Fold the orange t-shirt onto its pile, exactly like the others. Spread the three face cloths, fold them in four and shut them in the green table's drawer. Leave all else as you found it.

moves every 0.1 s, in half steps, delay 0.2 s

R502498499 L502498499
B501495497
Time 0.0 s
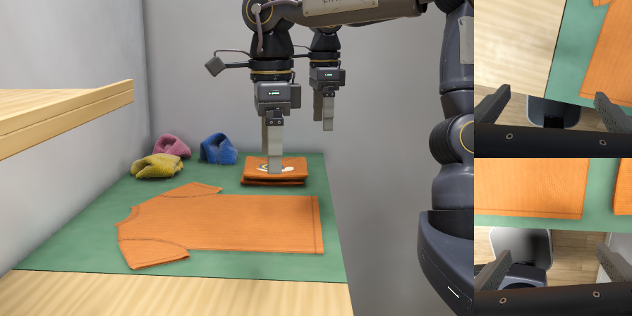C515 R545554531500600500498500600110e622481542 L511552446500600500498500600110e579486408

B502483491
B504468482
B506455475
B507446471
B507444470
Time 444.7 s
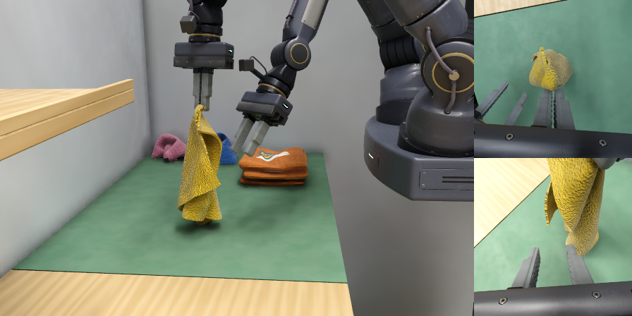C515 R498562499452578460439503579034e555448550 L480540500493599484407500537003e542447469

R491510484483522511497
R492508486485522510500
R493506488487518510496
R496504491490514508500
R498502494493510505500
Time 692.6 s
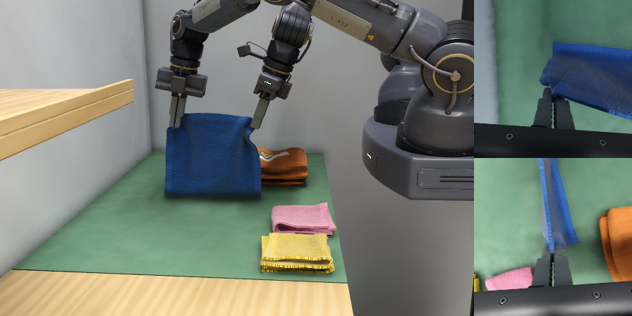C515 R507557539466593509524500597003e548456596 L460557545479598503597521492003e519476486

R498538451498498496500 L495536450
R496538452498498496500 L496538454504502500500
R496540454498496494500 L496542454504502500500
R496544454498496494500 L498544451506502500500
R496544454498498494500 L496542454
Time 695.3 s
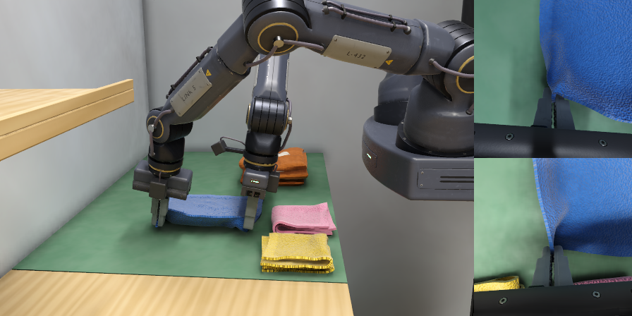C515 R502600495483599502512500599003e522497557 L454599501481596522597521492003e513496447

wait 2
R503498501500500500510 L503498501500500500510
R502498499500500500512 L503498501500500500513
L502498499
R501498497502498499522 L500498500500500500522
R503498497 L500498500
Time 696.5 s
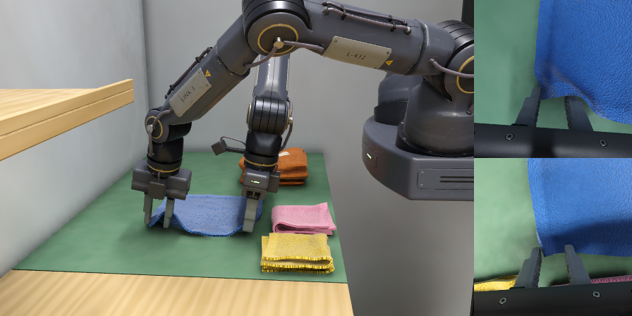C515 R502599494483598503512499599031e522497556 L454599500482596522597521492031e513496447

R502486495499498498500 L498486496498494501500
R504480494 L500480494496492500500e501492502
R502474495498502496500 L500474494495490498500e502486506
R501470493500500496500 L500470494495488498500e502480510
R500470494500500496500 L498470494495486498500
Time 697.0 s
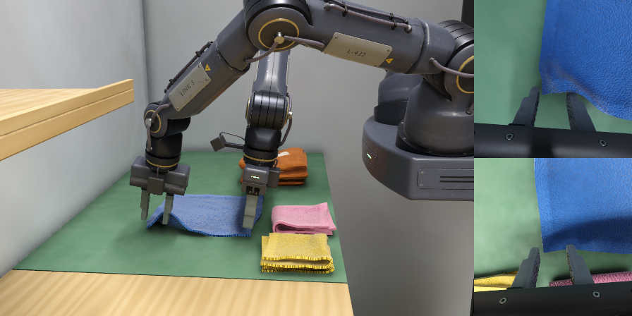C515 R502596493484599502511500599035e523496556 L453596499481596520598520496035e514494447

R502472495498500496500 L498472494495486498500
R503478497498500496500 L498476496495486498500
R502482499 L500480500497484497500
R503486501501500497500 L500486500498482496500
R501488502 L501488502500482496500
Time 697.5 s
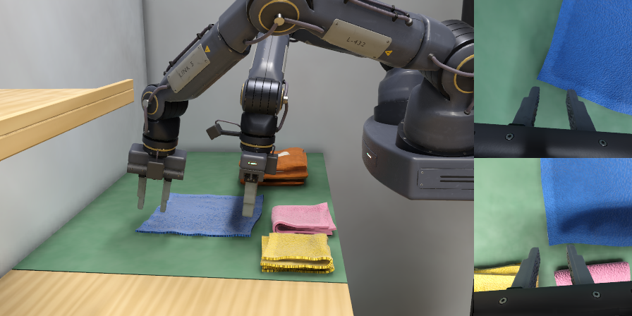C515 R502590491488599502511500599035e523493557 L452589497481597513598518508035e515488450

R501490502499500498500 L501488502501480497500
R502490504499500498500 L501490502501476497500
R503490503501500497500 L501490502502474495500
R503490503501500497500 L501490502502474495500
R503492501501500497500 L501490502503470497500
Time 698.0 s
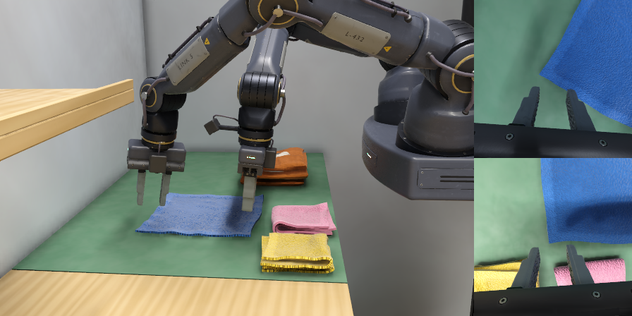C515 R502587491490599502511499599035e523492558 L452587498482598510595514527035e515486453

R502492504501500497500 L501490502503468497500
R502492504501500497500 L503492503504468494500
R502492504 L503492503504468494500
R502492504501500497500 L501492502504466494500
R503492503 L501492502504464494500
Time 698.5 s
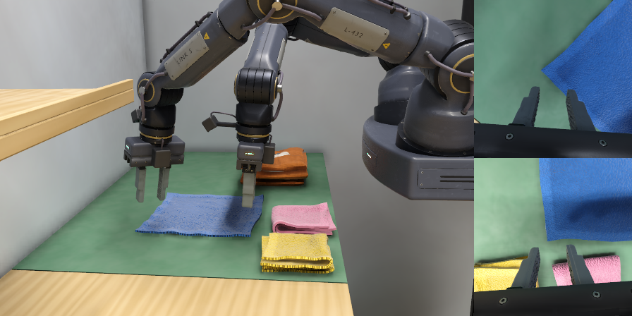C515 R502585492492600503511498599035e523492558 L452585498484598509584509553035e515484455

R502494504502500499500 L502494504504464494500
R504494505504500498500 L501494502505466496500
R502494506 L503492501505466496500
R503494503501500497500 L501492502504466494500
R502494504501500497500 L502494504504468494500
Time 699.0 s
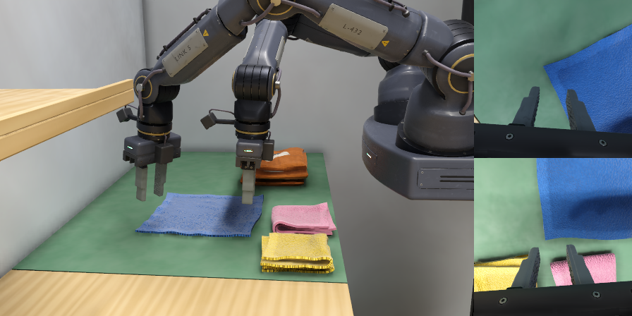C515 R502583492494600505511495599035e523492558 L451583498487599508563502577035e515483458

R502494504 L503496503503470497500e497504503
R503494503502500499500 L503494501503470497500
R503494503 L503494501505472496500
R501496502501500497500 L501494502505474496500
R502496504 L501496502503476497500
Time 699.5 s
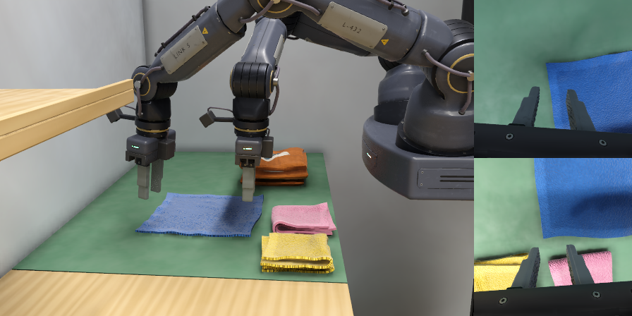C515 R502582493496600507511494599035e523491558 L451582498489599508538497592035e515482460

R503496503502500499500 L501496502501480497500
R503496503 L503496501501482497500
L503496503501484497500
L503496503501490497500
hold
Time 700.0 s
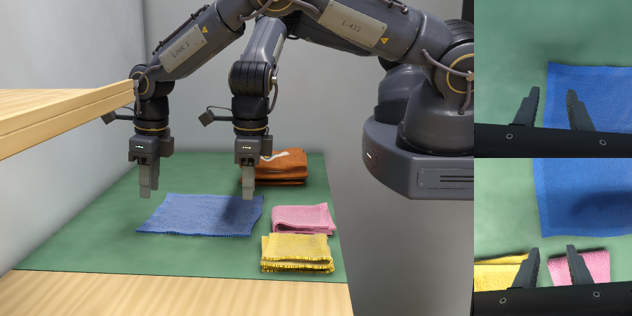C515 R502582493497600508511493599035e523491558 L451582498490599509519493598035e515481461

R503498501 L502498499500498500500
hold
hold
R500514500499502498500 L500514504
R498532501 L498534505501498497500
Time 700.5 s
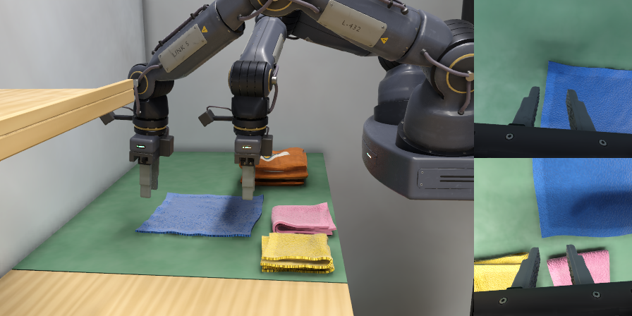C515 R502582493497600508511493599035e523491558 L451581498491599508515493599035e515481461

R498548501500500496500 L494550507500498496500
R496556500 L493556505498498496500
R495558498499500498500 L494556507498498496500
R496554500499502498500 L494554507498498496500
R497546499499502498500 L496546506498498496500
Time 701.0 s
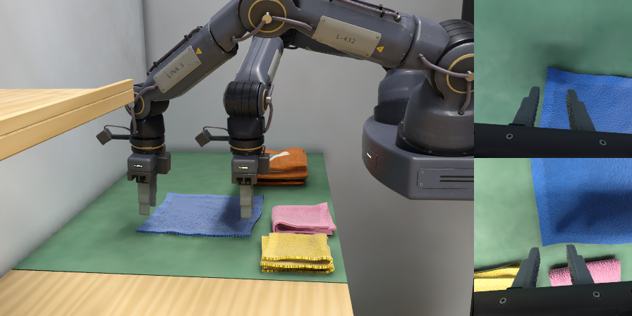C515 R501593493500600508512492599035e522498556 L450593500493599508514493599035e512489464

R499534498499500498500 L497534503499498498500
R500518500 L499516503
hold
hold
hold
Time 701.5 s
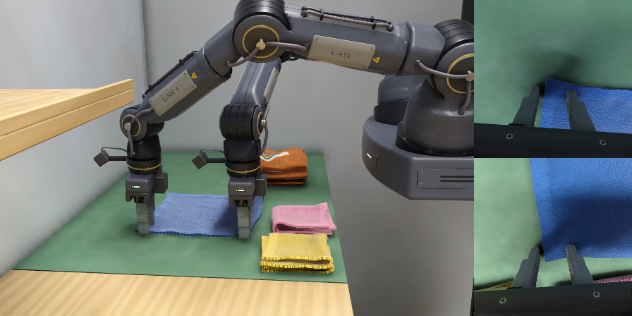C515 R500602492501600508512492599035e521506553 L448602500496600508512493599035e509499467

hold
R503500501 L503502501
R503504501 L503504501
R503506501 L501504502
R501506502 L501504502
R503506503 L503504501
R503506503 L503504501
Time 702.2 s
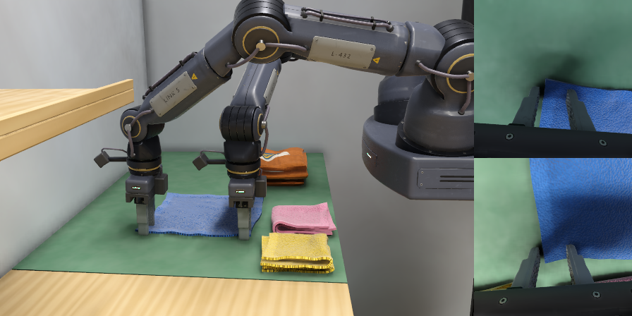C515 R500603492501600508512492599035e521506553 L448603501496600508512493599035e509500467

hold
R503506503500500500496 L503504501500500500496
R502506504 L503506503
R502506506500500500491 L502504506500500500491
R503504507 L503504507
R503504507500500500495 L505504507500500500495
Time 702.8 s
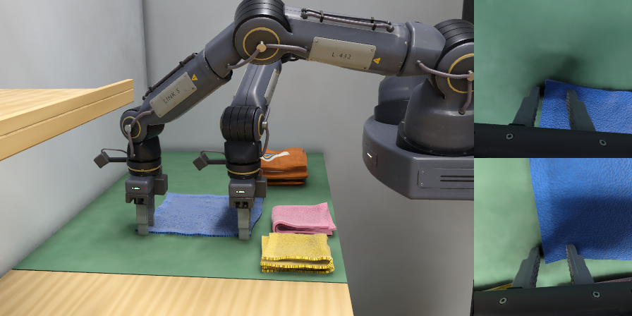C515 R500603492501600507512493599035e521507554 L448603501495600507512493599031e509500468

R503504507 L505504507
R503504507500500500495 L505504507500500500495
hold
R503506507499500498495 L505504507500500500495
R503504507
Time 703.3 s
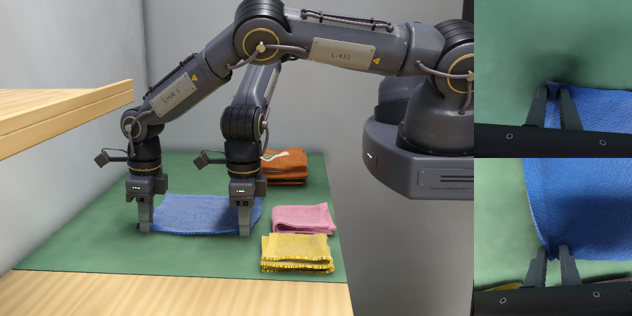C515 R500603494501600507512493599016e521506555 L448603502495600508512493599015e509501468

R503504507500500500496 L505506507499502498497
R503504507 L506504509
R503506507500500500495 L505504507
R504504509500500500495 L505504507
L505504507
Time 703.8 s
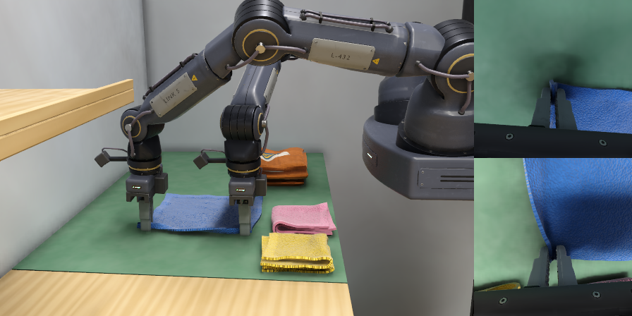C515 R501603495501600507512493599010e521506556 L448603503496600508512492599006e509501469

R504506505
hold
R504504505
R504504505502500499490
hold
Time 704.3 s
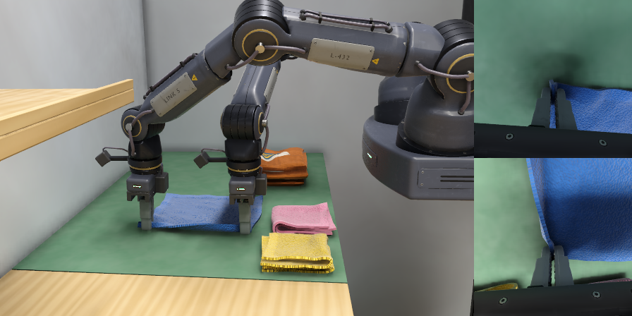C515 R501603495501600507512493599004e521505557 L448603504496600508512493599006e509501469

hold
R505488513497500499500 L506488510498498501500
R506472521496500500500 L506470521496498502500
R507458527494500502500 L507456527494500502500
R508454529494500502500 L508454529493500503500
